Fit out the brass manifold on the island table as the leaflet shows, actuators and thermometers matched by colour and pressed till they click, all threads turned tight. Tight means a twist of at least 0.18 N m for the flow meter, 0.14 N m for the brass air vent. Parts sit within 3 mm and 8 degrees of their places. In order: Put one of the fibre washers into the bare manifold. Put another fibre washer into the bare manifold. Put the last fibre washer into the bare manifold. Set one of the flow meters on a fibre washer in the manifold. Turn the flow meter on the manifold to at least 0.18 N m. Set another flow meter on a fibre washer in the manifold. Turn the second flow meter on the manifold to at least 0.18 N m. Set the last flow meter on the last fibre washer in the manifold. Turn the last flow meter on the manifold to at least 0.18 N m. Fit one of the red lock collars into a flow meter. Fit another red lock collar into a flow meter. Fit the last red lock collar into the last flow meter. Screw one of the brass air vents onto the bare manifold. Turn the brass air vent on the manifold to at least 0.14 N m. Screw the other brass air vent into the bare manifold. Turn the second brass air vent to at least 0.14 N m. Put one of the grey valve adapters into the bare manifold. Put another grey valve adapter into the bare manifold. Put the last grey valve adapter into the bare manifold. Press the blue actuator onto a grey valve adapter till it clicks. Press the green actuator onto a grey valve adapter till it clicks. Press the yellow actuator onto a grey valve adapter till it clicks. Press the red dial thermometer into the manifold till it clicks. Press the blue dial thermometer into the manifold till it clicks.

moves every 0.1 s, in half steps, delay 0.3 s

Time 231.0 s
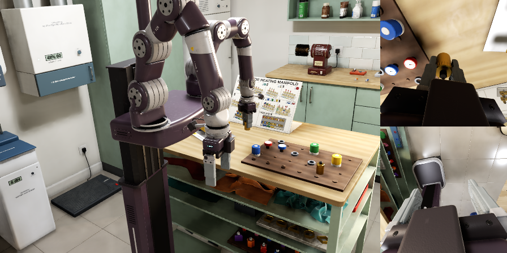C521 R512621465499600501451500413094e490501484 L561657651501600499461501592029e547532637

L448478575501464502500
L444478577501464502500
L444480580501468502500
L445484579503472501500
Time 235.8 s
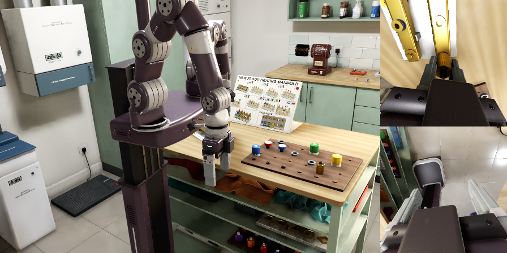C521 R512621465500600500451500413094e490501484 L538656683500600499600500501029e528536654

L501502502503610501500
L503502501503608501500
L503502501503608501500
L503502501503610501500
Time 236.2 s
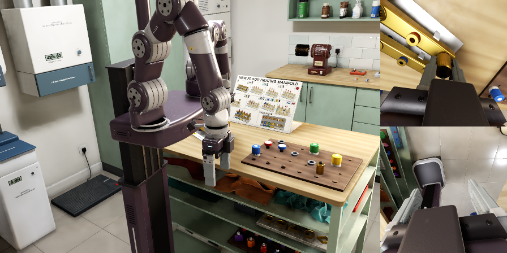C521 R511621465500600500451500413094e490501484 L538656683500600499569499428029e528536654

L502502499503610501500
L502502499503608501500
L502502499503608501500
L502502499503608501500
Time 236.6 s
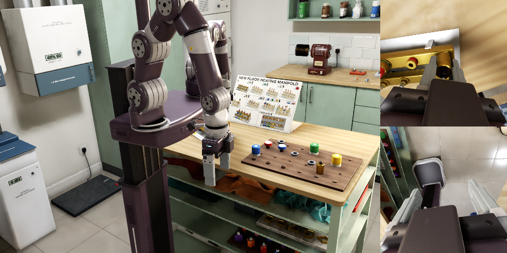C521 R511621465500600500451500413094e490501484 L538656684500600499486499401029e528536654

L502502499503610501500
L502502499503610501500
L502502499503608501500
L502502499502602499500
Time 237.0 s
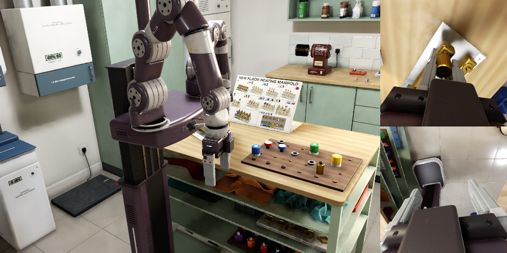C521 R512621465500600500451500413094e490501484 L538656684500600499419499442029e528536654

L502502499502564499500
L501502497502524499500
hold
hold
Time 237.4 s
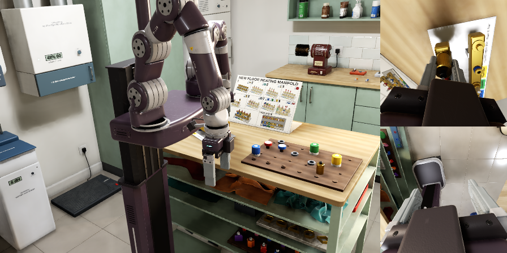C521 R512621465500600500451500413094e490501484 L538656684500600499400500502029e528536654

L499498498500500500500
hold
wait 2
L499498498500500500510
L499498498500500500508
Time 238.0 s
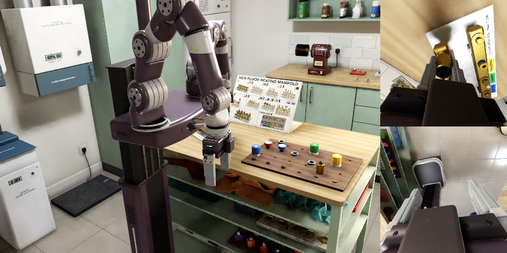C521 R512621465499600500451500413094e490501484 L538656684500600499400500507029e528536654

L499498498500498500500
L501500497502464499500
L501502497502420499500
L499500498500396500500
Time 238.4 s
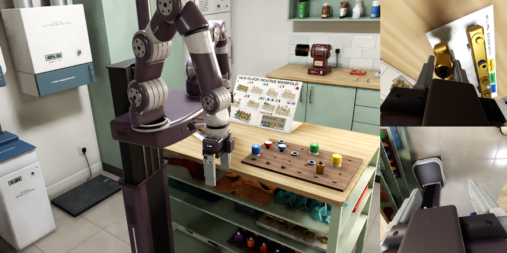C521 R512621465499600500451500413094e490501484 L539656684500600499400500503037e528536654

L499498498500390500500
L499498498500390500500
L499500498499390498500
L499498498499390498500
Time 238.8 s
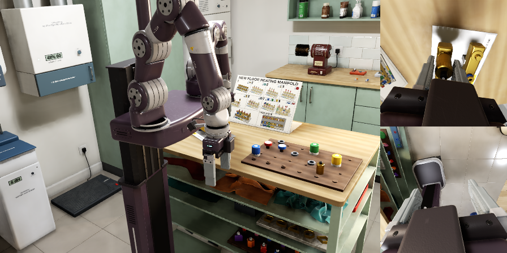C521 R512621465499600500451500413094e490501484 L539656684500600500426500433037e528537654

L498498497500392500500
L499498498500392500500
L499498498500390500500
L499498498500390500500
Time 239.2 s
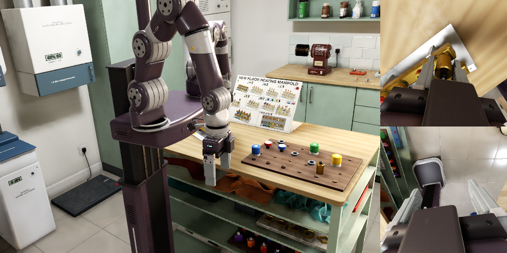C521 R512621465499600500451500413094e490501484 L539657684500600500499500400037e528537654

L499498498501392497500
L499498498501392497500
L499498498500390500500
L499498498500390500500
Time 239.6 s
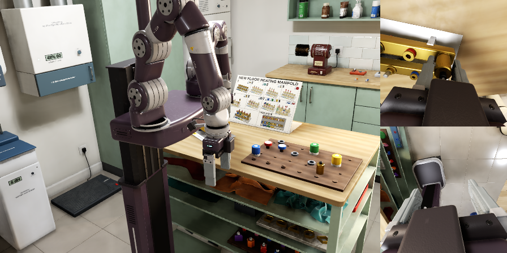C521 R512621465499600500451500413094e490501484 L539657684500600500565500424037e528537654

L499498498499392498500
L498498497499392498500
L499498498499390498500
L499498498502390499500
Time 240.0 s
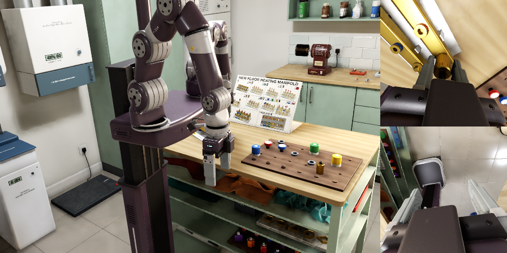C521 R512621465499600500451500413094e490501484 L539656684500600500600500506037e528537654

L499498498502390499500
L499498498499392498500
L499498498499392498500
L499498498500390500500
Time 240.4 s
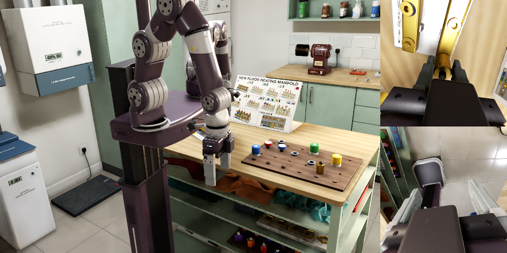C521 R512621465499600500451500413094e490501484 L539657684500600500571500571037e528537654

L499498498500390500500
L499498498502392499500
L499498498502392499500
L498498497499392498500
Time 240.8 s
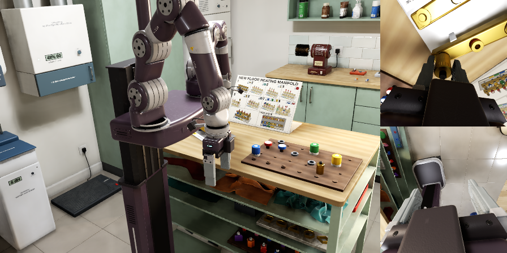C521 R512621465499600500451500413094e490501484 L539657684500600500486500599037e528537655

L499498498499394498500
L499498498500426500500
hold
hold
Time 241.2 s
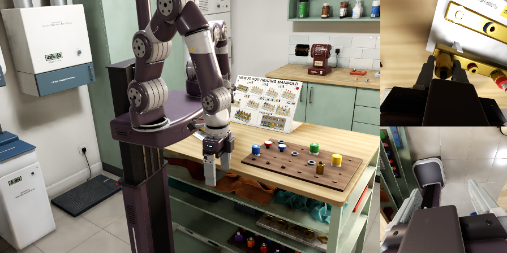C521 R512621465499600500451500413094e490501484 L539657684500600500425501566037e528537655

L499498498500500500463
hold
hold
hold
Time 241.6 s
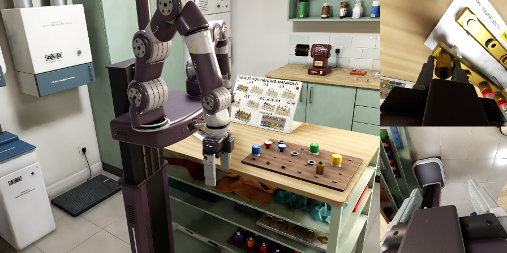C521 R512621465499600500451500413094e490501484 L539657684500600500417500556037e528537655

L499498498502504499500
L499498498502538499500
L499498498501580502500
L499498498501604502500
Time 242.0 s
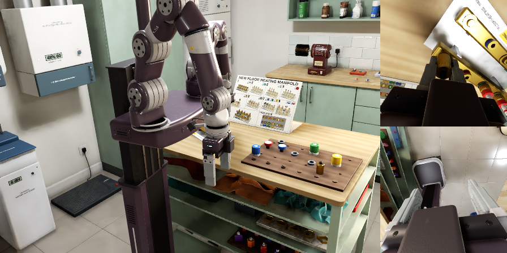C521 R512621465499600500451500413094e490501484 L539657684500600500420500559029e528537654

L499498498501608502500
L499498498501610502500
L499498498501610502500
L499498498503610501500
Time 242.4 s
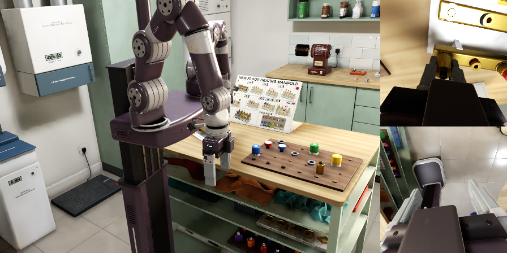C521 R512621465499600500451500413094e490501484 L539657684500600499473501596029e528537655

L499498498503610501500
L498498501503610501500
L498498501503608501500
L498498501503608501500
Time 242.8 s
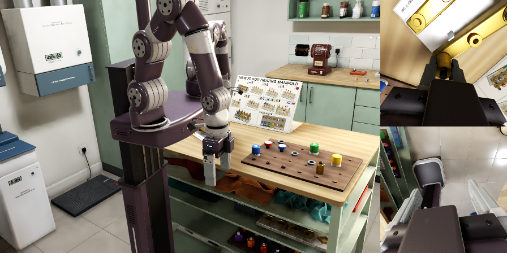C521 R512621465499600500451500413094e490501484 L539657683500600499552501585029e528537655

L500498500503610501500
L500498500503610501500
L500498500503610501500
L501498502503610501500
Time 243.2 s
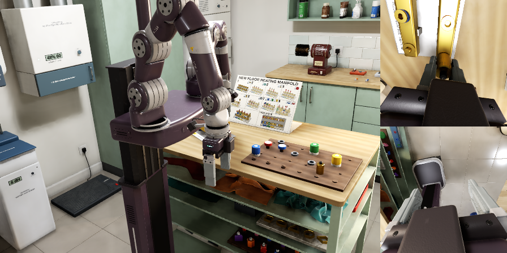C521 R512621465499600500451500413094e490501484 L538657683500600499598500520029e528537655

L501498502503608501500
L501498502503608501500
L501498502503610501500
L501498502502610499500
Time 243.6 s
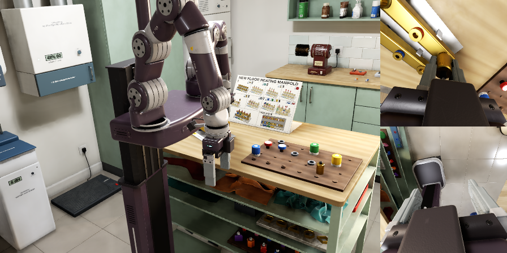C521 R512621465500600500451500413094e490501484 L538657683500600499581500441029e528537655

L503498501502610499500
L502498499502610499500
L502498499502610499500
L502498499502608499500
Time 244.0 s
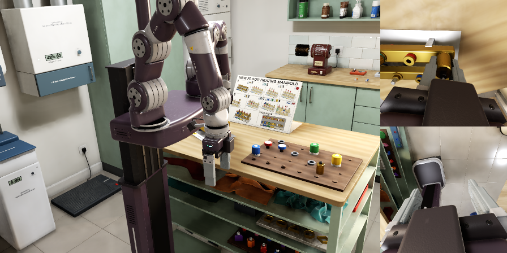C521 R512621465500600500451500413094e490501484 L538657684500600499502499400029e528537655

L502498499502608499500
L502498499502610499500
L502498499502610499500
L502498499502608499500
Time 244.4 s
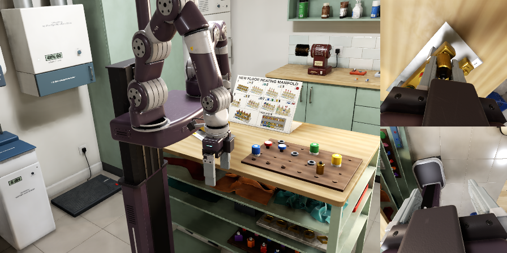C521 R512621465500600500451500413094e490501484 L538657684500600499435499424029e528537655

L501498497502606499500
L501498497502572499500
L501498497502530499500
hold
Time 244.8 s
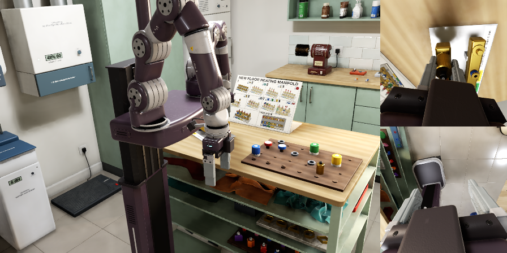C521 R512621465499600500451500413094e490501484 L538657684500600500400500502029e528537655

hold
L501498497502498499510
L501498497502498499508
L499498498500496500500
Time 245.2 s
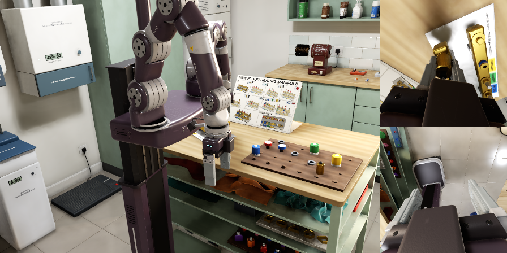C521 R512621465499600500451500413094e490501484 L538657684500600500400500508029e528537655

L499498498500464500500
L499498498502420499500
L499498498501396497500
L499498498499390498500
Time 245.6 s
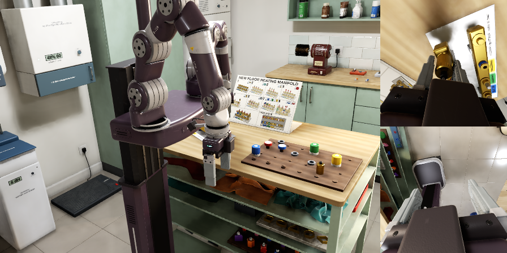C521 R512621465499600500451500413094e490501484 L539657684500600500401500489037e528537655

L499498498500390500500
L499498498500390500500
L499498498499392498500
L499498498499392498500
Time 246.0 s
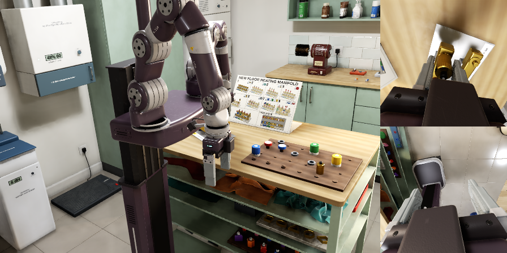C521 R512621465499600500451500413094e490501484 L539657684500600500433500426037e528537655

L498498497500390500500
L498498497500390500500
L499498498500392500500
L499498498499392498500
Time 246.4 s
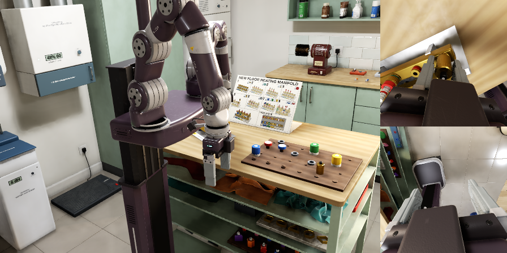C521 R512621465499600500451500413094e490501484 L539657684500600500519500402037e528537655

L499498498499390498500
L499498498500390500500
L499498498500392500500
L499498498502392499500
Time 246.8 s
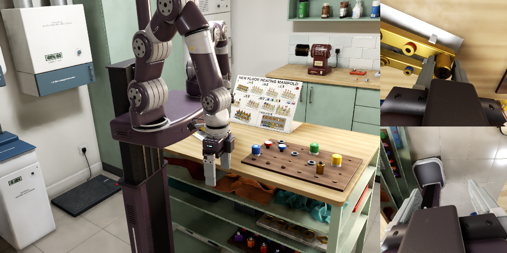C521 R512621465499600500451500413094e490501484 L539657684500600500579500438037e528537655

L499498498501390497500
L499498498501390497500
L497498499499392498500
L499498498500392500500
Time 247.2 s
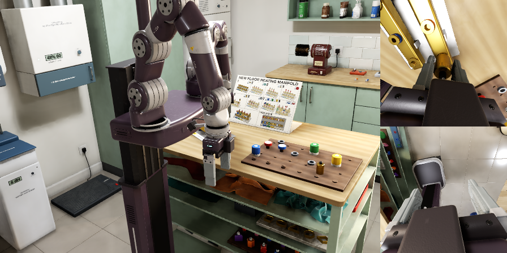C521 R512621465499600500451500413094e490501484 L539657684500600500597500526037e528537655

L499498498500390500500
L499498498499390498500
L499498498501392497500
L499498498502392499500
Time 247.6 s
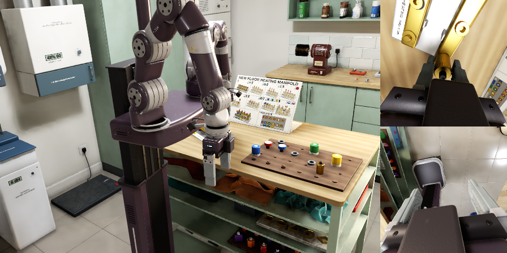C521 R512621465499600500451500413094e490501484 L539657684500600500547500589037e528537655

L499498498500390500500
L499498498500390500500
L499498498500392500500
L499498498500394500500
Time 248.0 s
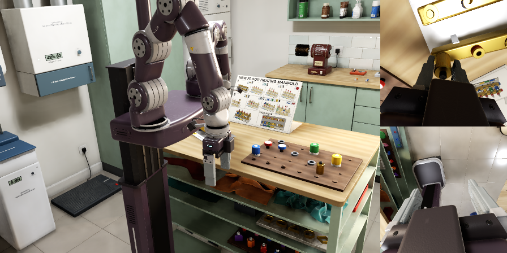C521 R512621465499600500451500413094e490501484 L539657684500600500477500597037e528537655

L499498498502428499500
L499498498502472499500
hold
L499498498500500500463
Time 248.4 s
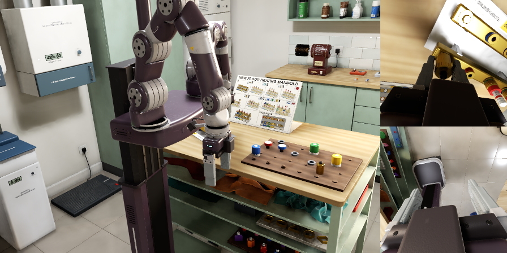C521 R512621465499600500451500413094e490501484 L539657684500600500419500558037e528537655

hold
hold
hold
L499498498500504500500
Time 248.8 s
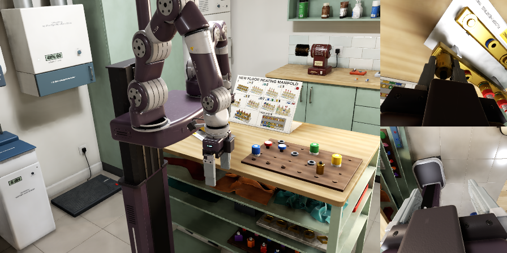C521 R512621465499600500451500413094e490501484 L539657684500600500417500556029e528537655

L499498498500538500500
L499498498500580500500
L499498498500602500500
L499498498501608502500
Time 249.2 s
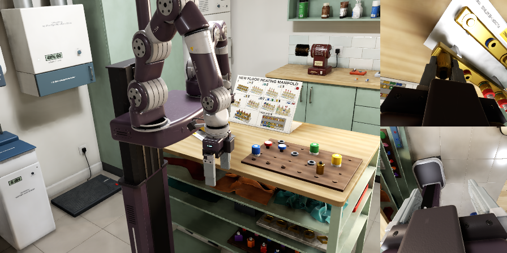C521 R512621465499600500451500413094e490501484 L539657684500600500430500572029e528537655

L499498498501610502500
L499498498501610502500
L499498498501610502500
L497498499501610502500
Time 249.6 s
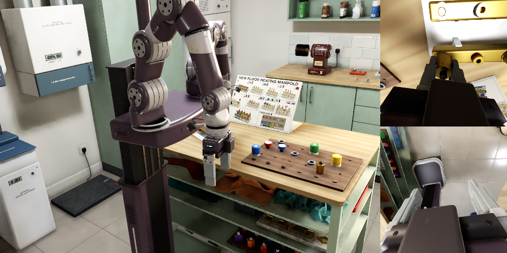C521 R512621465499600500451500413094e490501484 L539657684501600500504500600029e528537655

L498498501501610502500
L498498501503608501500
L498498501503610501500
L498498501504610502500
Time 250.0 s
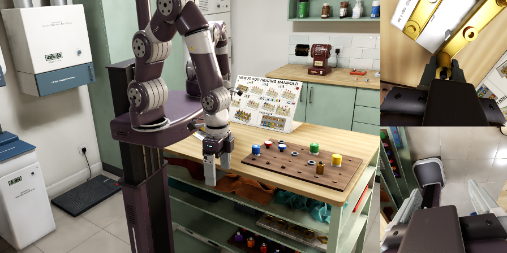C521 R512621465499600500451500413094e490501484 L539657683501600499569500572029e528537655

L500498500503610501500
L500498500503610501500
L500498500503608501500
L501498502503608501500
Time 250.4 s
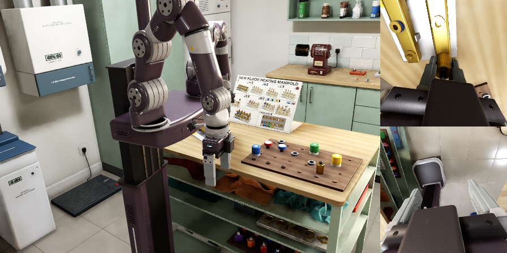C521 R512621465499600500451500413094e490501484 L538657683500600499600500498029e528537655

L501498502503610501500
L501498502503610501500
L501498502503608501500
L503498501503608501500
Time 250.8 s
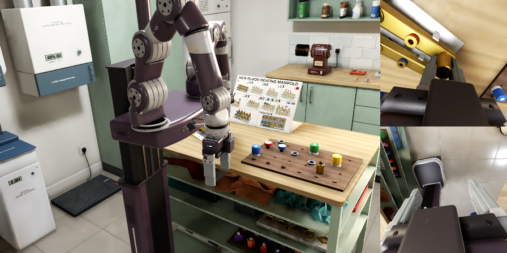C521 R512621465500600500451500413094e490501484 L538657683500600499559499419029e528537655

L502498499503610501500
L502498499502610499500
L502498499502610499500
L502498499502610499500
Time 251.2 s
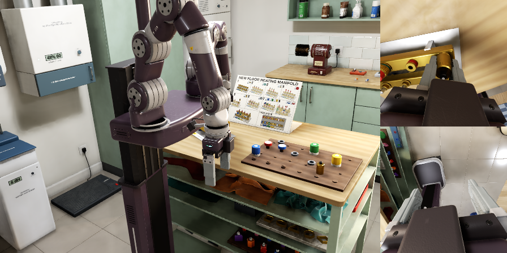C521 R511621465500600500451500413094e490501484 L538657684500600499491499400029e528537655

L502498499502610499500
L502498499502608499500
L502498499502608499500
L501498497502606499500
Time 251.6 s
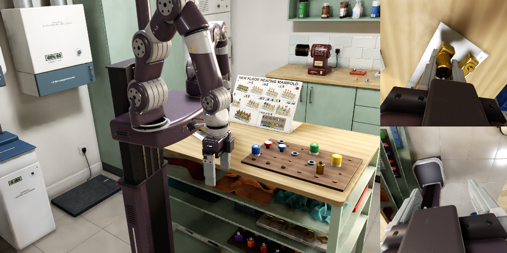C521 R512621465500600500451500413094e490501484 L538657684500600499415499448029e528537655

L501498497502574499500
L501498497502530499500
hold
hold
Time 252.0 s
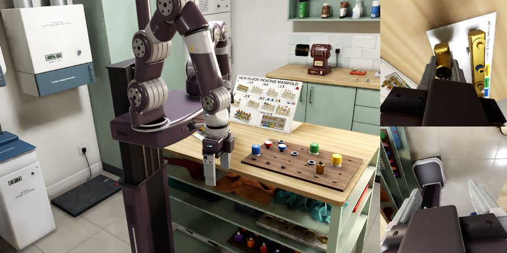C521 R512621465499600500451500413094e490501484 L538657684500600499400500506029e528537655

L501498497502500499510
L501498497502500499508
hold
hold
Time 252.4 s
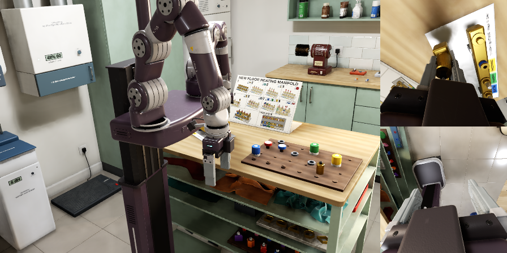C521 R512621465499600500451500413094e490501484 L538657684500600500400500509036e528537655

L499498498500482500500
L497498499500440500500
L499498498499406498500
L499498498501394497500
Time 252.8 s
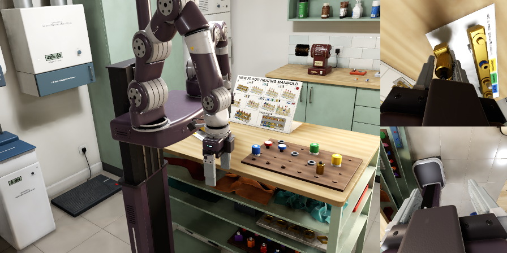C521 R512621465499600500451500413094e490501484 L539657684500600500400500503037e528537655

L499498498500392500500
L499498498500392500500
L499498498500392500500
L499498498500392500500
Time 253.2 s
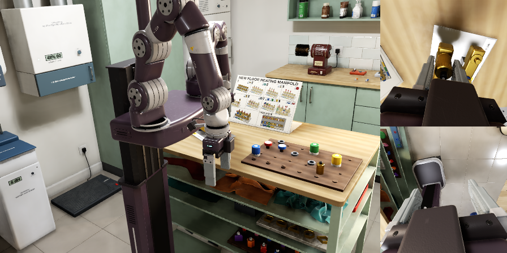C521 R512621465499600500451500413094e490501484 L539657684500600500432500427037e528537655

L499498498499392498500
L499498498499392498500
L499498498500392500500
L499498498500392500500
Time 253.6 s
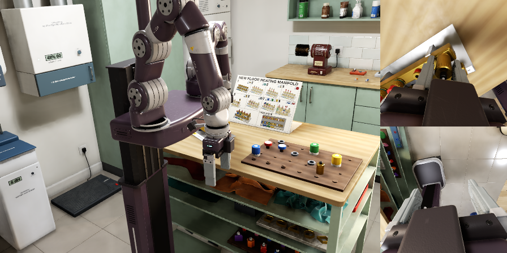C521 R512621465499600500451500413094e490501484 L539657684500600500496500400037e528537655

L499498498500392500500
L499498498501392497500
L499498498501392497500
L498498497500392500500
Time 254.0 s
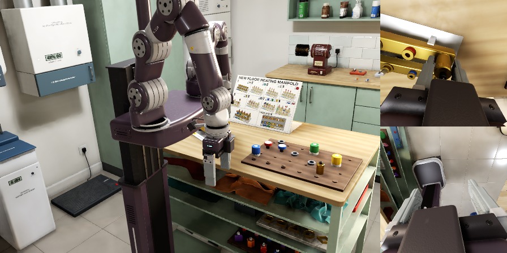C521 R512621465499600500451500413094e490501484 L539657684500600500577500436037e528537655

L499498498500392500500
L499498498499390498500
L499498498499408498500
L499498498500450500500
